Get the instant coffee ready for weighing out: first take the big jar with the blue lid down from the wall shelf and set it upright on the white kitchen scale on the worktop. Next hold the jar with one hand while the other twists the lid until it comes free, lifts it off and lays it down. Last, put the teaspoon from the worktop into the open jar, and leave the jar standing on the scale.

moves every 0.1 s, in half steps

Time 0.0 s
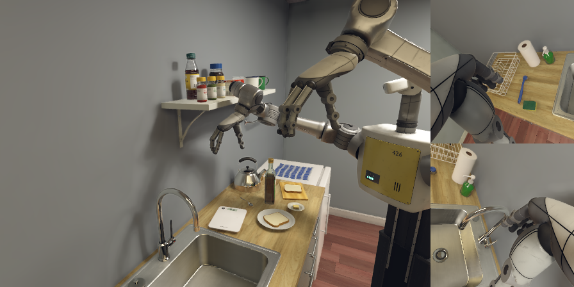C516 R514571488500600500405500469104t509490633i525612635m507613635r489613631e573552570 L551526375500600500595500531104t509510633i525388635m506387635r489387631e643527357

R504498501 L504498501
Re501490496
Re506476500
Re511466501
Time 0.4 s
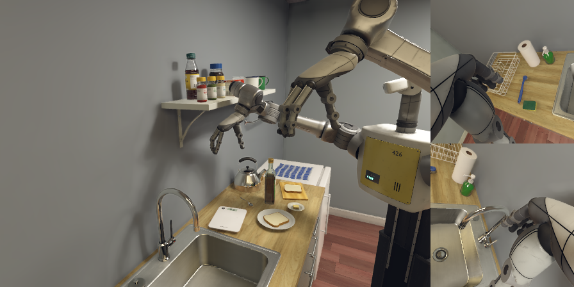C516 R514571488500600500405500469104t509490633i525612635m507613635r489613631e574549571 L551525375500600500595500531104t509510633i525388635m506387635r489387631e643527357

Re513464500
R506490498496502501500t500502501i500498501m500498500r500498500e514468504
R521468493481506508500t500503501i500496501m500499500r500495500e517478520
R541442489467510514500t500509502i500495501m500497500
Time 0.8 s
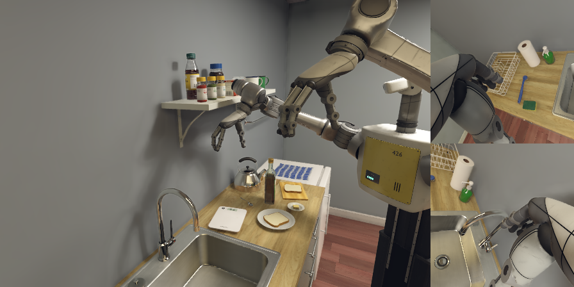C516 R516567487496600491404494472101t509492634i525607636m507612635r489610631e578542574 L551526375500600500595500531104t509510633i525388635m506387635r489387631e643527357

R555424489453514517500t500502500i500502499r500499500
R562416489445514517500t500501500i500502499m500496500r500499500
R564412491440512516500t499507501i500502499
R563414493437508513500t500499499i500506498m500499500r500499500
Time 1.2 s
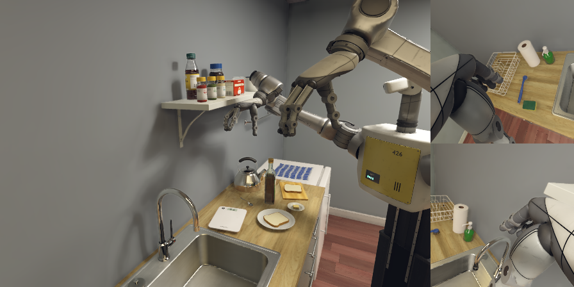C516 R529549483481587454404473489091t510498635i524603638m506608635r489608631e586541587 L551525375500600500595500531104t509510633i525388635m506387635r489387631e643527357

R562418498431502509500t500499499i500504498
R561420502427498508500t499503500m500497500
R559424509424492505500t500498500i501507498m500499500
R557428516423484501500i501504498
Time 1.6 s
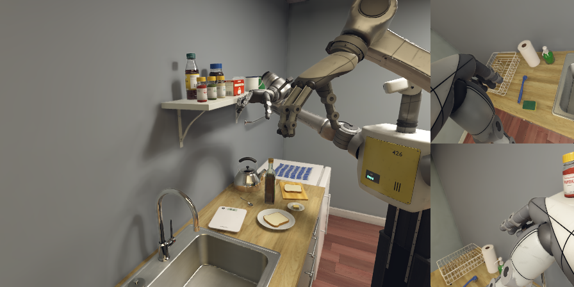C516 R541530482480549415406466503092t510497634i524605637m506606635r489608631e597544600 L551526375500600500595500531104t509510633i525388635m506387635r489387631e643527357

R555436521424478498500i501504498m500502500e559520555
R549444523428474497500m500501500
R539454524438474496500
R529464520446474496500i500504498
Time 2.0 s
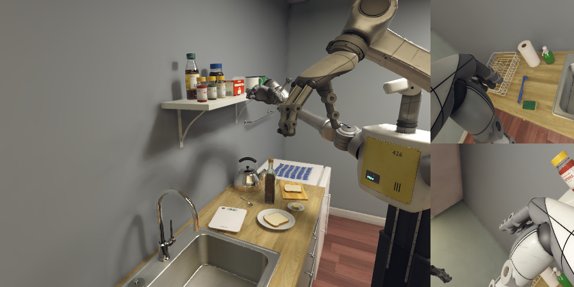C516 R551517487497503400405469502095t509495634i525603637m507608635r489608631e609548611 L551525375500600500595500531104t509510633i525388635m506387635r489387631e643527357

R526470517450472495500i500504498
R527470519450468495500i500504498
R526470523448466493500i500505498
R525468532445462492500
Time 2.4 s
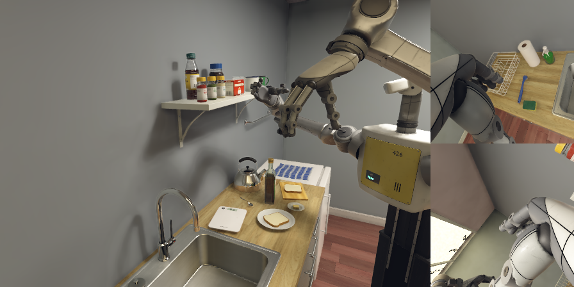C516 R558509491520467408405472490094t509495634i524603637m507608635r489608631e605563612 L551525375500600500595500531104t509510633i525388635m506387635r489387631e643527357

R524468538441456491500
R527468540439452494500
R524470538439448494500
R522472537440444496500
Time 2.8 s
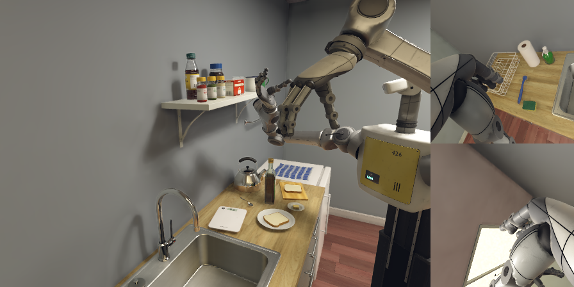C516 R564502502545432442411468469095t509495634i524603637m507608635r489608631e594589604 L551525375500600500595500531104t509510633i525388635m506387635r489387631e643527357

R522474537442442497500e446588420
R520476538445442498500
R518476538448440500500
R517476541449440503500
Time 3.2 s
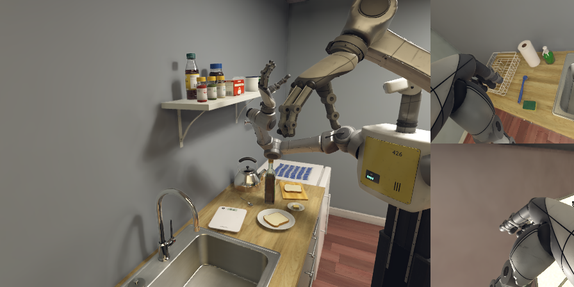C516 R568496513559419496429451449095t509495634i524603637m507608635r489608631e584604588 L551526375500600500595500531104t509510633i525388635m506387635r489387631e643527357

R516476543449440505500
R514476546450438507500e456532390
R515476548450438509500e458524383
R513476548452438513500e462510384
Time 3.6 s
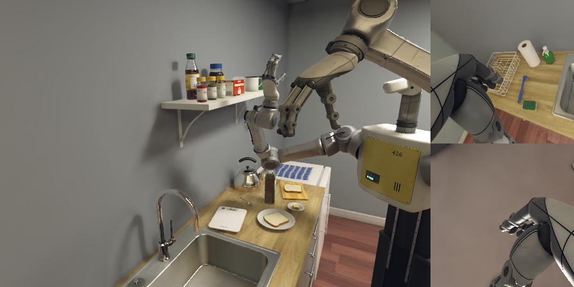C516 R570492527553431549457428445095t509495634i524603637m507608635r489608631e575611567 L551526375500600500595500531104t509510633i525388635m506387635r489387631e643527357

R511476549450440515500e466494389
R510476553451440517500e469482388
R509478556452442521500
R508478560451444524500
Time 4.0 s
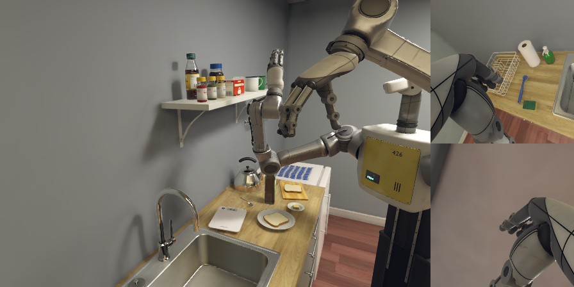C516 R571490541531463588490407464095t509495634i524603637m507608635r489608631e568608544 L551526375500600500595500531104t509510633i525388635m506387635r489387631e643527357

R507478563449444524500
R504478566449446526500
R502478566448448529500
R499480570447450531500
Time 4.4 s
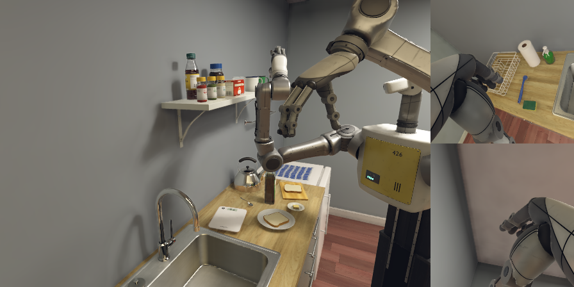C516 R569488556497503600517402504095t509495634i524603637m507608635r489608631e565596525 L551526375500600500595500531104t509510633i525388635m506387635r489387631e643527357

R498480574446452534500
R496482576446454534500
R495482577445456532500
R491484580443460532500
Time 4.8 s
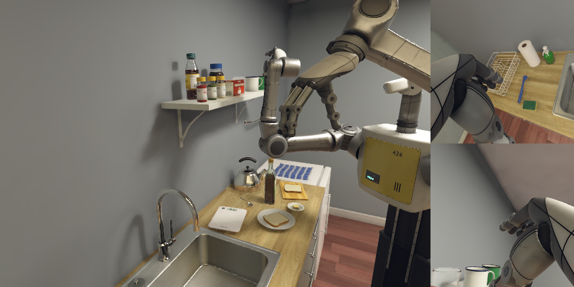C516 R566487572461537584531419550095t509495634i524603637m507608635r489608631e565575512 L551526375500600500595500531104t509510633i525388635m506387635r489387631e643527357

R488484581439462534500
R484488584439464534500
R483488587439468534500
R481490588436470530500
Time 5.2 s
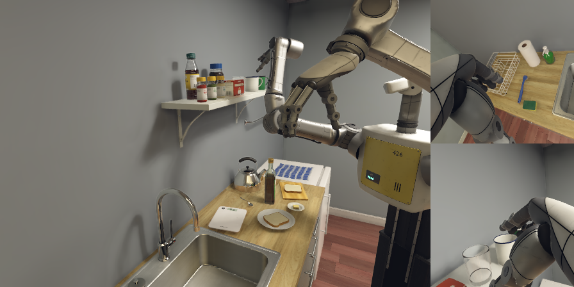C516 R560487589433556549530460587095t509495634i524603637m507608635r489608631e569549509 L551526375500600500595500531104t509510633i525388635m506387635r489387631e643527357

R478490584437472528500
R481492573447476525500
R486494557460482519500
R492492534476490512500
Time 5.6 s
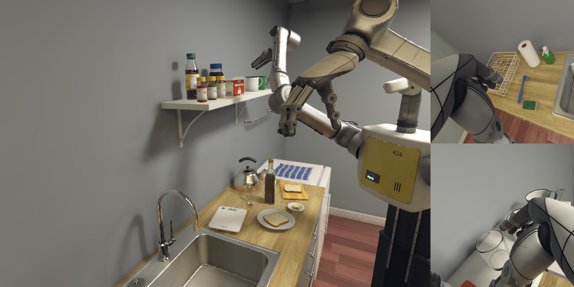C516 R555487601419557516518498598095t509495634i524603637m507608635r489608631e576527516 L551525375500600500595500531104t509510633i525388635m506387635r489387631e643527357

hold
hold
hold
hold
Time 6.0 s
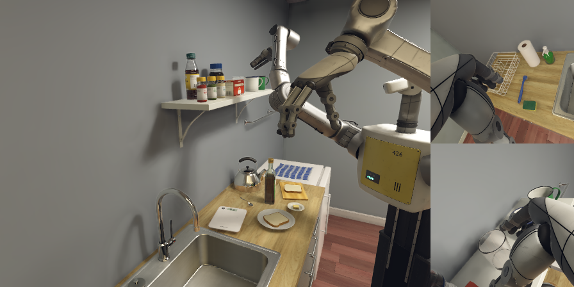C516 R554486601419556515518500598095t509495634i524603637m507608635r489608631e577525518 L551526375500600500595500531104t509510633i525388635m506387635r489387631e643527357

hold
hold
R508496504
R509496503
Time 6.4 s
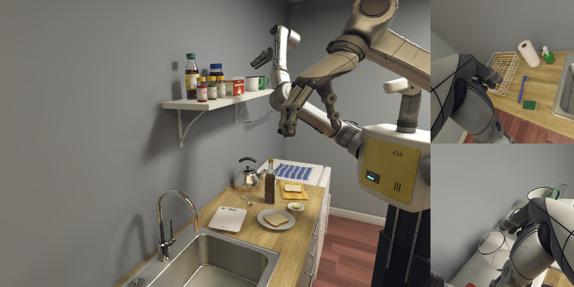C516 R555486602419556515518500598095t509495634i524603637m507608635r489608631e578524518 L551525375500600500595500531104t509510633i525388635m506387635r489387631e643527357

hold
hold
hold
hold
R477500488501500502500
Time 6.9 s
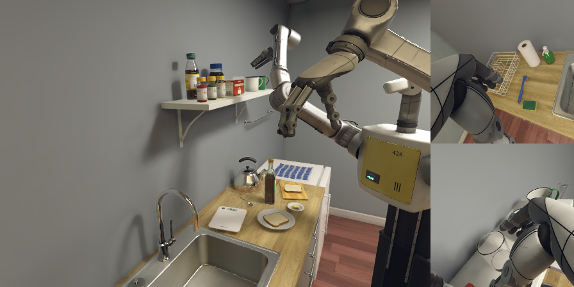C516 R555486602418556515518500598095t509495634i524603637m507608635r489608631e578524518 L551526375500600500595500531104t509510633i525388635m506387635r489387631e643527357

R451502476501502504500
R431504465501502504500
R423504461499502504500
R419504460499502504500 L502500499
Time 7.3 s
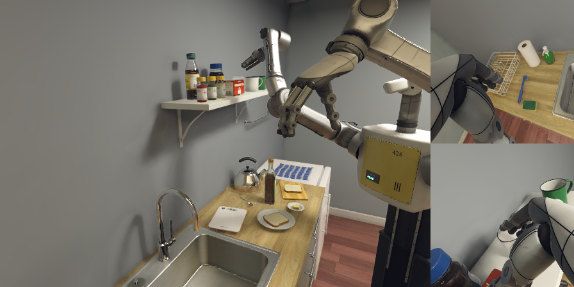C516 R539487594417554516519500598095t509495634i524603637m507608635r489608631e575531514 L551526375500600500595500531104t509510633i525388635m506387635r489387631e643527357

R423506467502504506500
R427512481
R431516494
R435520506
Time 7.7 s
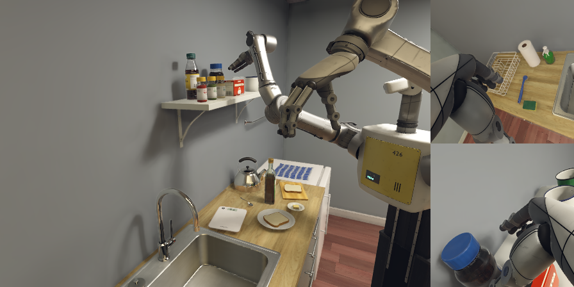C516 R522490590417552518521500598095t509495634i524603637m507608635r489608631e572537513 L551526375500600500595500531104t509510633i525388635m506387635r489387631e643527357

R439524513
R445528513
R454528512
R463530509
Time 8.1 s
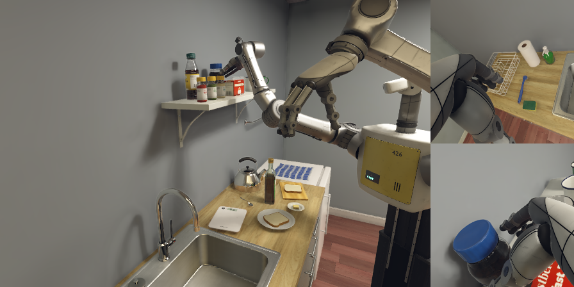C516 R510496593417552518521500598095t509495634i524603637m507608635r489608631e570542517 L551526375500600500595500531104t509510633i525388635m506387635r489387631e643527357

R471530507
R475528506
R481524506
R490514503i501504498
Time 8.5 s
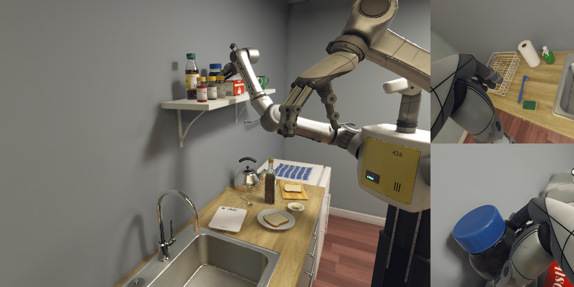C516 R504502594417552518521500598095t509495634i524604637m507608635r489608631e568547518 L551526375500600500595500531104t509510633i525388635m506387635r489387631e643527357

Ri501504498
hold
Ri500504498
Ri500504498
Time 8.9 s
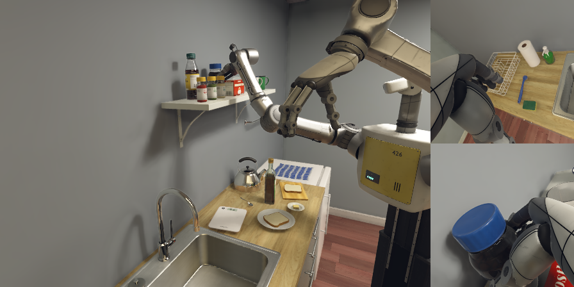C516 R504502594416552518521500598095t509495634i525603637m507608635r489608631e568547518 L551526375500600500595500531104t509510633i525388635m506387635r489387631e643527357

Ri500504498
R502498499
Ri500505498
R502498499i500505498
hold
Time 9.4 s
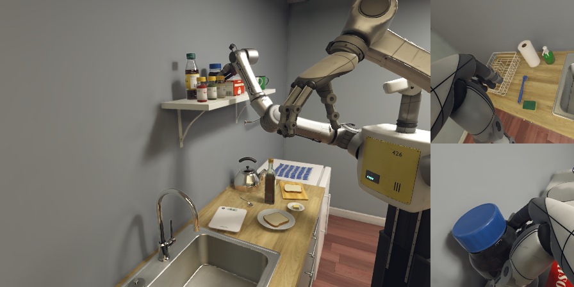C516 R504502594416552518521500598095t509495634i524603637m507608635r489608631e568547518 L551526375500600500595500531104t509510633i525388635m506387635r489387631e643527357

hold
R496502501i501508498m500498500r500498500
R490504503t501504500i501504498m500495500r500495500
Ri501499498
Ri500496499m500496500r500496500
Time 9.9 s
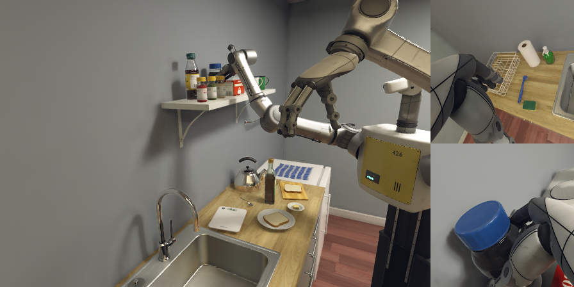C516 R502503594417552518521500598091t510498634i525606636m506604635r489604631e568548518 L551526375500600500595500531104t509510633i525388635m506387635r489387631e643527357

Rt500502500i500497500
hold
Rt500500499i500498500m500499500r500499500
Rt500503500i500496500m500495500r500495500
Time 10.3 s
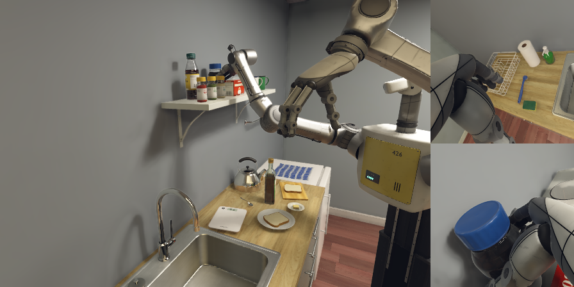C516 R502503594416552518521500598087t510500634i525603636m506602635r489602631e568548518 L551526375500600500595500531104t509510633i525388635m506387635r489387631e643527357

Rt501504500
Rt501505500i500496500m500495500r500495500
Rt501504500i500496500m500495500r500495500
Rt501504500i500496500m500495500r500495500
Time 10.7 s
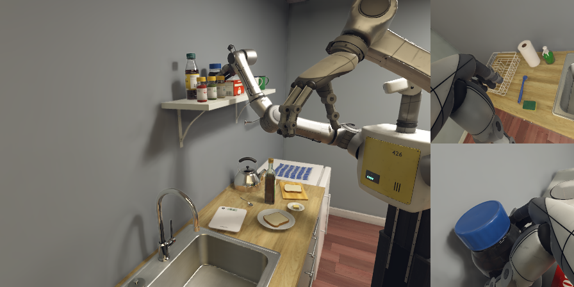C516 R502503594416552518521500598077t511504634i525598636m506596635r489596631e568548518 L551526375500600500595500531104t509510633i525388635m506387635r489387631e643527357

Rt500500501i500496500m500499500r500495500
Rt500499500i500496500r500495500
Ri500496500m500501500r500495500
Rt500498500i500496500r500495500
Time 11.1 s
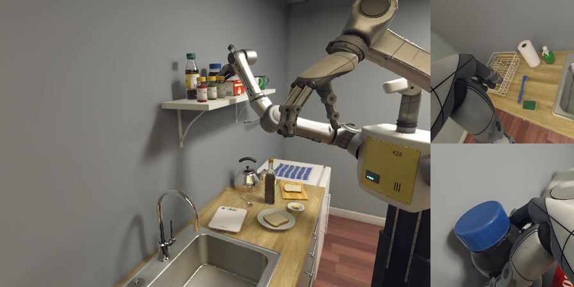C516 R502503594416552518521500598075t511503634i525594636m506595635r489590631e568548518 L551526375500600500595500531104t509510633i525388635m506387635r489387631e643527357

Rt500506500i500498500m500498500r500499500
Rt501520500i499493500m500494500r500499500
Rt502533498i499487499m500491499r500501500
Rt502533497i499484499m500491499r500495500
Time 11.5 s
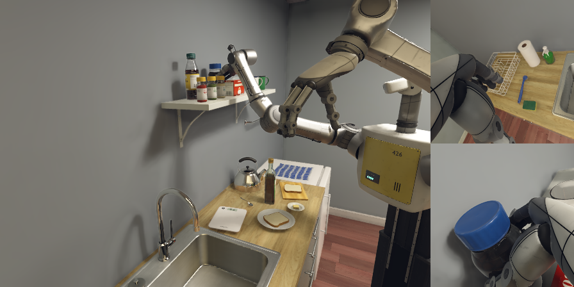C516 R502503594416552518521500598071t511506634i525593636m506594635r489590631e568548518 L551526375500600500595500531104t509510633i525388635m506387635r489387631e643527357

R504492501t502533496i499481498m500488498
R504470501t502532496i499480498
R504442501t501532496
R508424500t501532496
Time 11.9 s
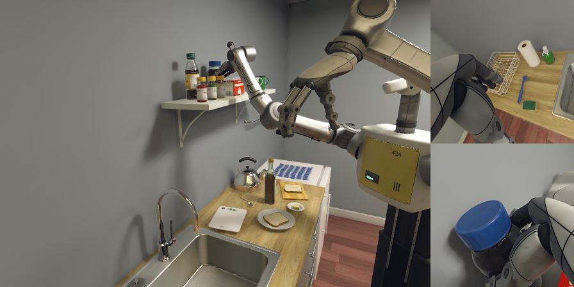C516 R501498594417552518521500598070t511507634i525592635m506594635r489590632e569543520 L550526375500600500595500531104t509510633i525388635m506387635r489387631e643527357

R512418498t501532496
R513416496t501532496
R519422494t501532496
R549444489t501532496i499481498e522462491
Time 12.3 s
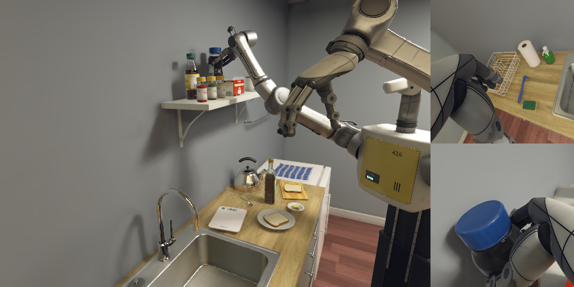C516 R503481594417552518521500598070t511507634i525592635m506593635r489590632e575527526 L551525375500600500595500531104t509510633i525388635m506387635r489387631e643527357

R583466483t501532496
R601482475t501532496
R606488471501500502500t501532496
R603494462499498504500t501532496
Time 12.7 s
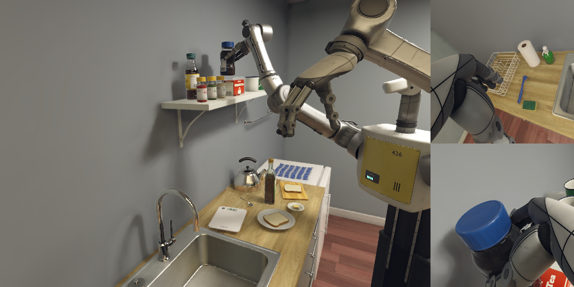C516 R522477590416551518521500598070t511507634i525592635m506593635r489590632e576527517 L551526375500600500595500531104t509510633i525388635m506387635r489387631e643527357

R600498452500498508500t501532496
R592498440502496512500t501532496
R585500430502494514500t501532496
R579500423503492516500t501532496
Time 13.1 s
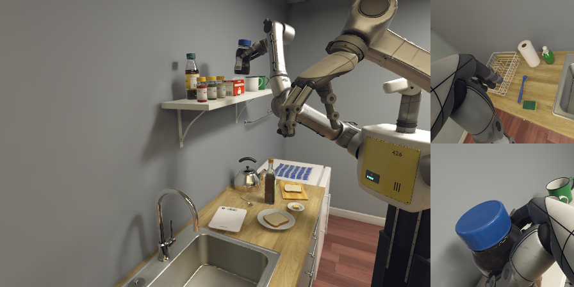C516 R540477578411543516518500598070t511507634i525592635m506593635r489590632e578530504 L551526375500600500595500531104t509510633i525388635m506387635r489387631e643527357

R576502420503492518500t501532496e521524425
R572502423503492518500t500532496
R570502428503492516500t500532496
R558500442500494513500t500532496
